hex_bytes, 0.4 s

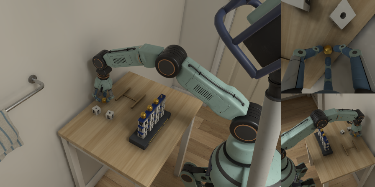R -172 854 933, -6 100 4, -84 -7 54, 33, tips 0 -24 146, 21 12 146, -22 13 147. Base. Camera 880, 2 66 75, 100 -3 0

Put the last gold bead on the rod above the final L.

7FF802852800800800D278008108067F58018028087F2802800800800
